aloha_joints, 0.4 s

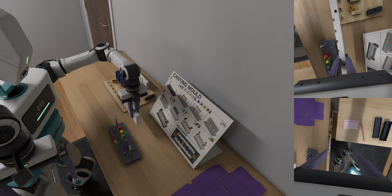R joints 144 62 -101 110 -52 115 -71, 320 -300 314, 0 0 -100, -82 -57 0, 128. L joints 101 32 -89 88 -81 97 -2, 498 148 138, 0 0 -100, 86 51 0, 19. Torso joints 331. Base. Camera 599 -490 822, -4 74 -67, 100 6 0
[1.758, 0.550, -1.551, 1.536, -1.415, 1.694, -0.038, 0.15, 2.507, 1.080, -1.762, 1.913, -0.914, 2.011, -1.241, 1.00, 0.331, 0.000, 0.000, 0.000]

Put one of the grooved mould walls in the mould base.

[1.725, 0.254, -1.557, 1.353, -1.441, 1.653, 0.057, 0.00, 2.507, 1.081, -1.762, 1.913, -0.914, 2.010, -1.241, 1.00, 0.331, 0.000, 0.000, 0.000]
